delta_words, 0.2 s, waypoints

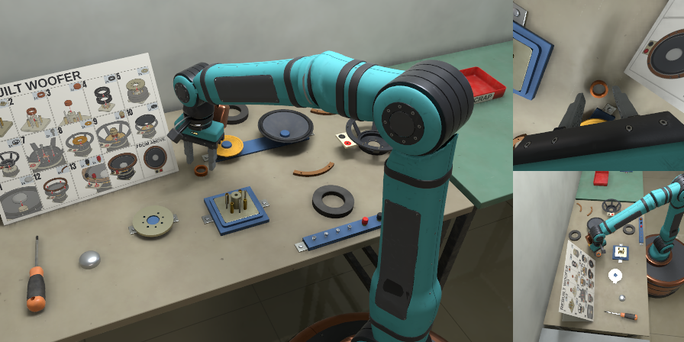R -115 865 1015, 0 100 0, -93 0 38, 51. Camera 901, 2 66 75, 100 -3 0

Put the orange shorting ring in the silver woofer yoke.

R left 1 down 10
